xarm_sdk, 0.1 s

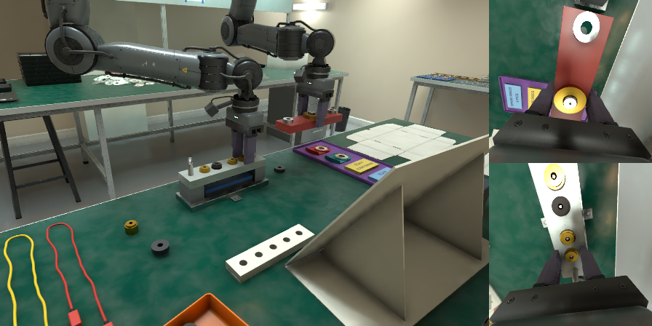R 214 56 868, 0 0 -100, -100 -2 0, 38. L 226 290 933, -1 0 -100, -100 -2 1, 58. Base. Camera 788 -382 1179, -72 55 -42, 60 80 3
right.set_servo_cartesian([214.4, 55.6, 868.0, -179.8, 0.1, -89.1])
right.set_gripper_position(344)
left.set_servo_cartesian([226.3, 289.8, 933.0, 179.7, -0.1, -88.8])
left.set_gripper_position(524)
base.move(0.0, 0.0, 0.0)

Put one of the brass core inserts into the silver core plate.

right.set_servo_cartesian([213.2, 55.8, 867.5, -179.9, 0.1, -89.1])
right.set_gripper_position(392)
left.set_servo_cartesian([226.2, 290.2, 936.0, 179.7, 0.0, -88.8])
left.set_gripper_position(432)
base.move(-0.2, 0.2, 0.0)
